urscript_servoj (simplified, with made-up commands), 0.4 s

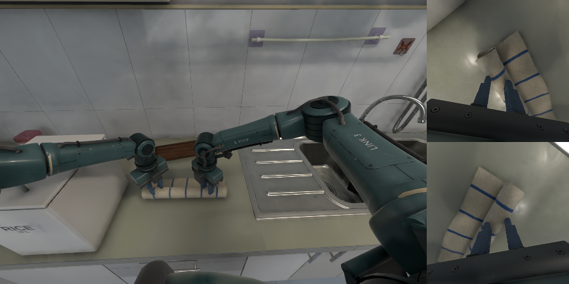R joints 89 27 -113 91 -91 67 -53, 470 -117 49, 0 0 -100, -89 -45 0, 26. L joints 89 13 -115 70 98 -66 87, 526 67 49, 0 0 -100, 52 -85 0, 26. Torso joints 415. Base. Camera 110 -26 556, 75 -24 -61, -30 -95 0
right: servoj([1.5556, 0.4757, -1.9782, 1.5875, -1.5921, 1.1621, -0.9210])
right: rq_move(195)
left: servoj([1.5500, 0.2315, -2.0000, 1.2268, 1.7062, -1.1598, 1.5178])
left: rq_move(196)
set_torso([0.415])
set_base([0.000, 0.000, 0.0000])

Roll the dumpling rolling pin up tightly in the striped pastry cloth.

right: servoj([1.5274, 0.4370, -1.9506, 1.3965, -1.5365, 1.1815, -1.0827])
left: servoj([1.5212, 0.1348, -1.9585, 0.9932, 1.7466, -1.2141, 1.3841])
set_base([0.000, 0.000, -0.0004])
